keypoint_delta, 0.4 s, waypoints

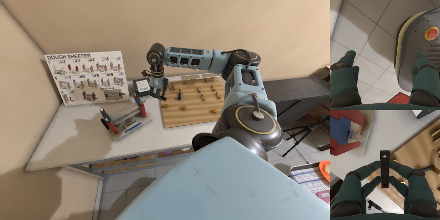R -33 426 439, 0 100 0, 48 0 88, 12, tips 19 -14 130, 19 14 131, -19 14 130, -19 -14 130. L -237 981 -250, 0 100 0, 72 0 70, 112, tips 19 66 131, 19 -66 131, -19 -66 131, -19 66 131. Base. Head -44 52. Camera 1355, 0 78 62, 100 0 0

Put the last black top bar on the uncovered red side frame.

R419463475500499514499500484t500512495i500481492m500481492r500518492 L500500500 B500500500
